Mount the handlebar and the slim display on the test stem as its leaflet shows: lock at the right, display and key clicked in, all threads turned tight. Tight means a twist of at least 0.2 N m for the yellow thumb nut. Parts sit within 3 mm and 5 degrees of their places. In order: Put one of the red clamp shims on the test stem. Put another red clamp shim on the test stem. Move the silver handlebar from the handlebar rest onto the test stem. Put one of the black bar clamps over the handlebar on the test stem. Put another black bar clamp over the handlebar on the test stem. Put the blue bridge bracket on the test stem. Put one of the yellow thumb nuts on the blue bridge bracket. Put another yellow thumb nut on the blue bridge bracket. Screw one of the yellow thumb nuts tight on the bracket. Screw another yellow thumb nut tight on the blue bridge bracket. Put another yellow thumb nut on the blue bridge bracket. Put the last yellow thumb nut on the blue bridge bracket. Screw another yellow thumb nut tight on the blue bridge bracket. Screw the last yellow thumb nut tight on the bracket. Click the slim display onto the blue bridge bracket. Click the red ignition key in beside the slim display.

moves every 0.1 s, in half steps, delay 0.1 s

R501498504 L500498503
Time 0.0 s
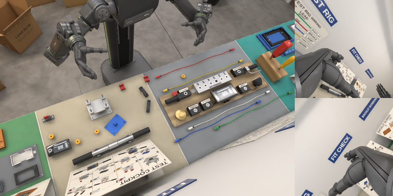C566 R473637343593489466467505406081t513490603i518589604m503590605r489590602l476588586e406706398 L563654397417487447446498584081t513510603i518411604m503411605r489410602l476412586e604720483

Lm500501500
Li498500500m500516499r500509501l500502501
Li497500500m500537488r500536496l502520506
Li496500500m501548468r502554473l505545497
Li497500500m502537463r502545457l506552474
Lm502517472r502522461l504534460
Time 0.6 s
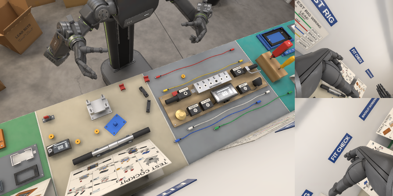C566 R473637343593489466467505406081t513490603i518589604m503590605r489590602l476588586e406706398 L562654397417487447446498584065t513510603i514411604m504455585r490456589l479444590e604720482

Li499500500l502512467
Lm500501494l500501487
Lm500500496r500500498l501500498
Rm500499500 Lr500500498l500500498
Ri498500500m500484499r500491501l500498501 Ll501500498
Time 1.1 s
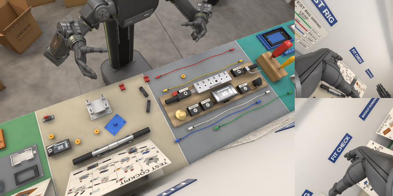C566 R473637343593489466467505406081t513490603i518589604m503590605r489590602l476588586e406706398 L562654397417487447446498584061t513511603i513411604m505464563r491467558l482468553e604720482

Ri496500500m500463488r500464495l502480506 Lr500500498
Ri496500500m501452468r502446473l505455497 Ll500499499
Ri497500500m502463463r502455456l506448474
Rm502483472l504466460 Lr500499499
Rr501496480l502488467
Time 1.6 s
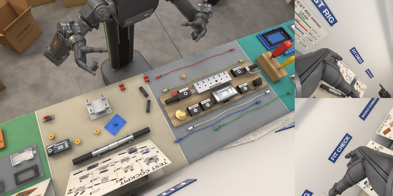C566 R473637343593489466467505406061t513490603i513589604m505538573r491534570l481536575e406706398 L562654397417487447446498584061t513511603i513411604m505463563r491467556l482467550e604720482

Rm500499494l500499486
Rm500500496r500500498l501500498
R500494503r500501496l500501498 L501496504
R500486503r500501497l500501498e500486500 L501486504e500488500
R500470503e500472500 L501472504e498472501
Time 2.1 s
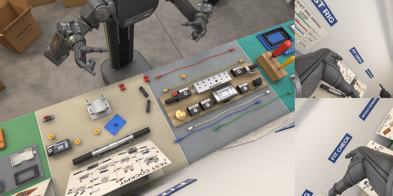C566 R473637343593489466467505406061t513489603i513589604m505537563r492533557l482533551e405706398 L563654397417487447446498584061t513511603i513411604m505463563r492466556l482467550e604720482

R501456504e500458500 L500456503e498456501
R501442504e499444498 L500444503e500446497
R501434504e497434495 L500436503e503440493
R500438503e498438497 L502438503e501442494
R500444503e499444498 L502442503e500446497
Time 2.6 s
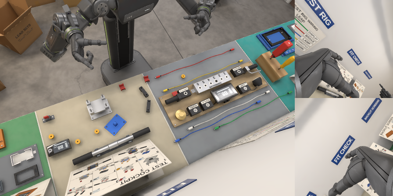C566 R473626343593489466467505406061t513489603i513589604m505537563r492534556l482533550e405696397 L562643397417487447446498584061t513511603i513411604m505463563r492466556l482467550e604711482

R500448503e500448500 L502446503e500448500
R501446504e500448500 L500448503e500448500
R501446504e500448500 L500448503e498450501
R501444504e500446500 L501446504e500448500
R500446503e500446500 L501446504e500448500
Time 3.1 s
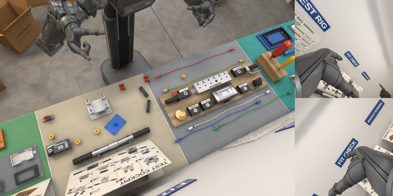C566 R473615343593489466467505406061t513489603i513589604m505537563r492534556l482533550e405684397 L563631397417487447446498584061t513511603i513411604m505463563r492466556l482467550e604699482

R500446503e500448500 L501446504e500448500
R501448502e500448500 L500448503e500448500
R502448503e500450500 L500448503e500450500
R501454504e501456502 L500454503e498454504
R501464504e505466504 L501464504e497462509
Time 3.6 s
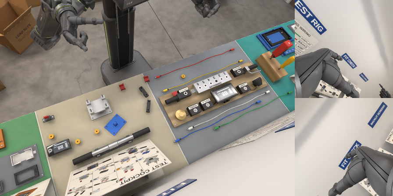C566 R473603343593489466467505406061t513489603i513589604m505537563r492534556l482533550e405673397 L563620397417487447446498584061t513511603i513411604m505463563r492466556l482467550e604688482

hold
R501490504
hold
hold
hold
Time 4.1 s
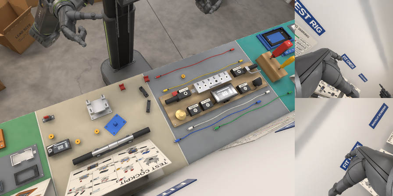C566 R473600343593489466467505406061t513489603i513589604m505537563r492534556l482533550e406669398 L563617397417487447446498584061t513511603i513411604m505463563r492466556l482467550e603683483

hold
hold
B500493496
B500481489
B500468481
B500458474
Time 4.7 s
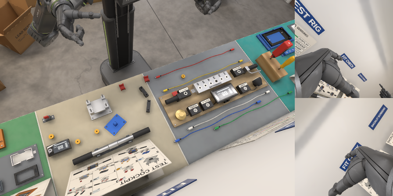C566 R470599343593489465465504406061t513489603i513589604m505537563r492534556l482533550e401669397 L560617395416486448448498585061t513511603i513411604m505463563r492466556l482467550e600683479

R483504493 B500451471
B500449470
B500452472
B500461476
B500473483
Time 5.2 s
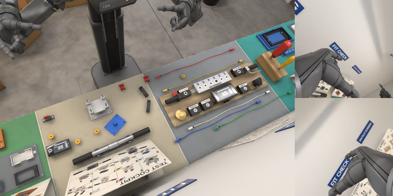C566 R430600330589489455456505411061t513489603i513589604m505537563r492534556l482533550e371669393 L525617373411487457457498590061t513511603i513411604m505463563r492466556l482467550e577683454

B500486492
hold
hold
hold
hold
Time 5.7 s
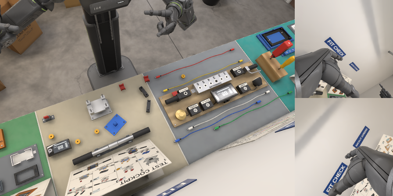C566 R421600329587489453453505412061t513489603i513589604m505537563r492534556l482533550e361668393 L518617369410487460459498591061t513511603i513411604m505463563r492466556l482467550e570683448

hold
L496498501
hold
hold
hold
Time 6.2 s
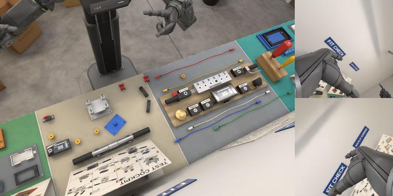C566 R420600329587489453453505412061t513489603i513589604m505537563r492534556l482533550e362669393 L516617369409487460460498591061t513511603i513411604m505463563r492466556l482467550e570683447

hold
hold
R510522510498488511500t500504501i500497501 L502524506494506487500t500496501i500504501
R521544517496478522500t500509501i500491501 L505550511487510475500t500491501i500509501
R529560521495470531500t500511501i500489501 L508568514482514464500t500489501i500510501
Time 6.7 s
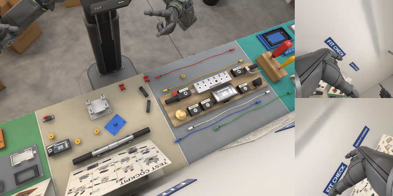C566 R421601329588490454454504411060t513490603i513588604m505537563r492534556l482533550e362669393 L517618369409488461460500592060t513510603i513412604m505463563r492466556l482467550e570683448

R533564523495468535500t500513500i500488500 L509572516481516462500t500487500i500512500
R532566522495466535500t500512500i500488500 L508572514483516461500t500488500i500513500
R532566522495466535500i500497500 L508572514483516461500i500507500
R532566522497466534500t500514499i500485499m500500499r500500499l500500499 L505572514481516459500t500485499i500515499m500500499r500500499l500500499
R534566520497466534500t500502500i500498500l501500500 L505572514481516459500t500498500i500502500m500500499r500501500l500501500
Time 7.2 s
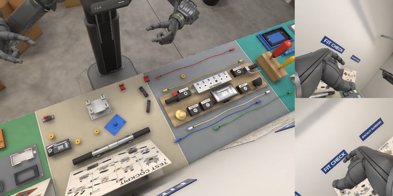C566 R428616334596512476477492403034t513508604i513571605m505537563r492534556l482533550e363676398 L518634372405510471474521594033t513492604i513430605m505463563r492466556l482467550e575683460

R534566520495466535500t500509499i500490499 L505574514481518459500t500492499i500509499r500500499
R534566520495466535500t500498500i500502500 L504572517481518459500t500502500i500497500m500500501r500500501l500500501
R532564522495468535500m500500501 L504572517483518461500m500500501
R535566522497468534500 L503572515483516461500
R535566522495468535500 L503574515481516459500
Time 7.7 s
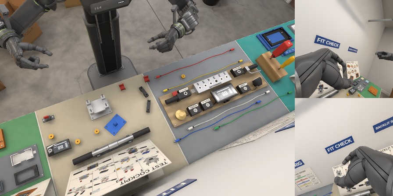C566 R435631338593536499505486401025t513514604i513565605m505537562r492534555l483533550e362677400 L519651375409535480494539592024t513486604i513435605m505463563r492466556l482467550e575685466

R535566522495466535500 L503574515481516459500
R535566522495466535500 L503572515481516459500r500500499
R535566522497466534500 L503572515483516461500
R535566522497466534500 L503572515483516461500
R536566524494468533500 L503574515483518461500
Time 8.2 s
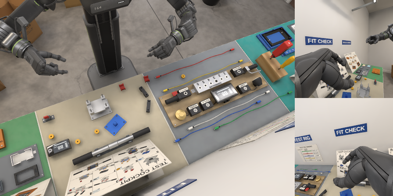C566 R442647343579559519533487406027t513512604i513566605m505537563r492534555l483533550e361674399 L520668377420558484518549585026t513487604i513434605m505463563r492466556l482467550e574688469

R538566523494468533500 L501574516481518459500
R539568524491466533500 L501574516481516459500
R539570524487466531500 L503574518481516459500
R538572527483466529500 L503574518483516461500
R538574527481466525500 L503574518483516461500
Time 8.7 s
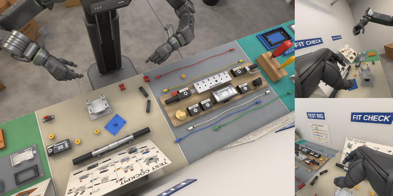C566 R450663348555577533558494418027t513512604i513566605m505537563r492534555l483533550e360666394 L521685380439577483543551574026t513488604i513434605m505463563r492466555l482467550e573689472

R539574529477466523500 L501574516483516461500
R539572529474466518500 L501574516481516459500
R538572527471466515500 L501574516481516459500
R537570528469466512500 L500576517483516461500
R537570528468468510500 L500576517483516461500
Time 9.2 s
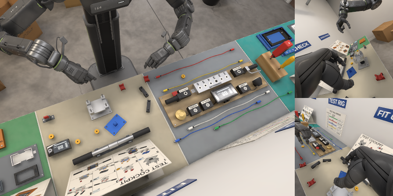C566 R457680354533590529577492437027t513512604i513566605m505537563r492534555l483533550e363668390 L522702383462590478566543561026t513488604i513434605m505463563r492466555l482467550e572690475

R535570529467468508500 L500576517483516461500
R534568528466468507500 L501576519481516459500
R535568529466466507500 L501576519481516459500
R535568529466466507500 L501576519481516459500
R534570528466468507500 L500576517483516461500
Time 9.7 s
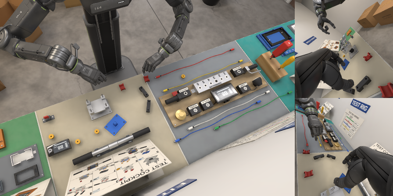C566 R465696359521597512591485462027t513512604i513566605m505537563r492534555l483533550e368676390 L523719386486594468584528547026t513488604i513434605m505463563r492466555l482467550e571692479

R532570529466468507500 L500576517483516461500
R532570529467468506500 L500578517483516461500
R532570529467468506500 L500576517481516462500
R532570529467468506500 L500572514487512470500
R532570529466466507500 L500560510491508480500
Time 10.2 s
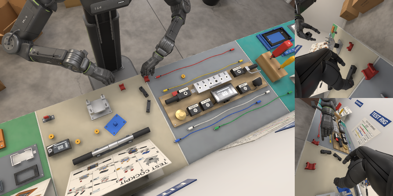C566 R472711364516598492598483489027t513512604i513566605m505537563r492534555l483533550e373684392 L524736389509590456594507534026t513488604i513434605m505463563r492466555l482467550e568694483

R532570529466466507500 L500540507
R534570528466468507500
R532570529466468507500
R532572529466468507500
R532570529466466507500
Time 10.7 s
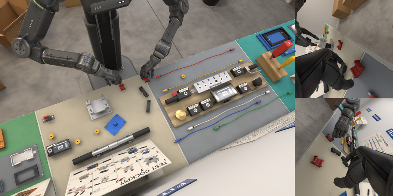C566 R479727369516594471598489518027t513512604i513566605m505537563r492534555l483533550e379691395 L524745390515587452595500530026t513488604i513434605m505463563r492466555l482467550e567696484

R529570528469468507500
R522568521475476506500
R515560514482484503500
R507540510
hold
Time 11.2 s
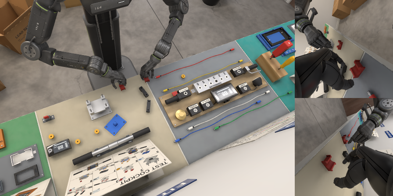C566 R485742373520587455592499539027t513512604i513566605m505537563r492534555l483533550e384697397 L524745390515587453595500530026t513488604i513434605m505463563r492466555l482467550e567696484

R500504503500498500500
hold
hold
hold
hold
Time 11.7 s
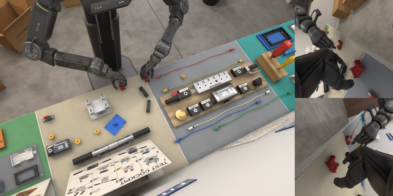C566 R486745374520587454591500541027t513512604i513566605m505537563r492534555l483533550e385697398 L524745390515587453595500530026t513488604i513434605m505463563r492466555l482467550e567696484

hold
hold
R498498501
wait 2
R504508502 L498508501
R509516503 L500518500500502500500
R511522502 L500524497
R508524501 L499524496
R506524498 L499522496
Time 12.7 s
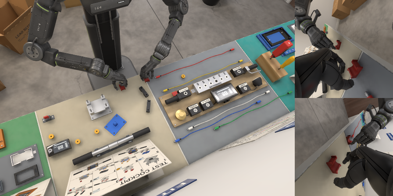C566 R487747374520587454591500541027t513512604i513566605m505537563r492534555l483533550e386698398 L524747390515587452596500530026t513488604i513434605m505463563r492466555l482467550e566696483

R503522498 L498520497
R502514499
L497506500
hold
hold
